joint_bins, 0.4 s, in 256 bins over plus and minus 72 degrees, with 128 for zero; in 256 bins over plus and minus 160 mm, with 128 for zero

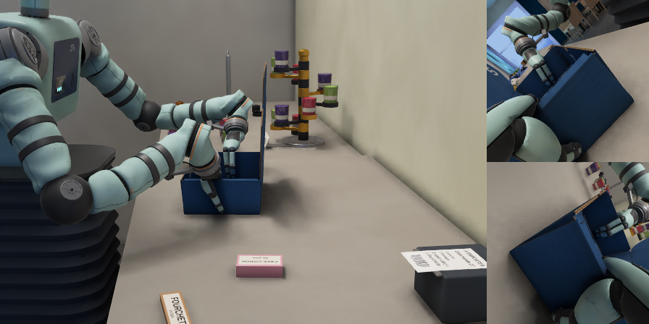R joints 31 31 -31 108 76 -83 -22, 455 -85 16, 29 -4 -96, 6 100 -2, 5, tips 11 30 104, 17 46 103, 4 48 103. L joints 32 35 -17 91 113 -101 -34, 462 167 24, -1 -15 -99, 3 99 -15, 3, tips 12 -34 102, 15 -50 104, 3 -51 103. Torso joints 228. Base. Camera 561 -1439 464, -4 97 -25, 100 4 -2

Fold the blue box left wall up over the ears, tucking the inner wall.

128 128 128 128 128 128 128 0 128 128 128 128 128 128 128 128 128 126 127 132 125 134 129 123 1 128 128 128 128 128 128 128 129 127 128 128 128 128
